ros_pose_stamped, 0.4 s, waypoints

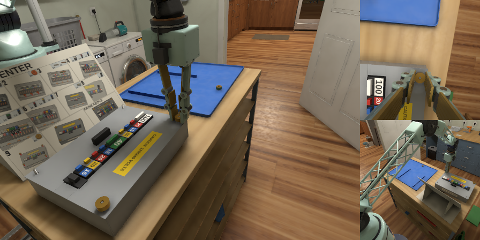R 1003 -38 981, 0 0 -100, 100 0 0, 24. Base. Camera 1305 -487 1312, -46 69 -55, 86 51 -9
pose: {position: {x: 1.0033, y: -0.0380, z: 0.9814}, orientation: {x: -0.708, y: -0.706, z: 0.000, w: 0.001}}
gripper: {position: 0.0238}
base: {forward: 0.0000, left: 0.0000, turn_left: 0.000}

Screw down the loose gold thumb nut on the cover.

pose: {position: {x: 1.0039, y: -0.0372, z: 0.9814}, orientation: {x: -0.865, y: -0.502, z: 0.000, w: 0.001}}
gripper: {position: 0.0000}
